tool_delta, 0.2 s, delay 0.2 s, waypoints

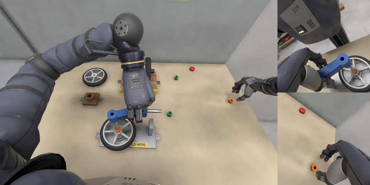R 466 468 341, 1 100 0, 20 0 98, 33, tips 15 23 124, 24 71 125, 6 71 125, -10 41 66, -22 39 60. L -18 336 182, -1 100 -1, -23 1 97, 22, tips 15 -28 124, 24 -64 126, 6 -65 125, -10 -43 56, -22 -41 51. Base. Camera 530, 0 80 60, 100 0 0

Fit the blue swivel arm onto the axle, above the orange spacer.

R500499500500500500501t500500500m500500500l500500500 L501500507500500500485t502484495i499508498m500508497r500501500l500500500 B500500500
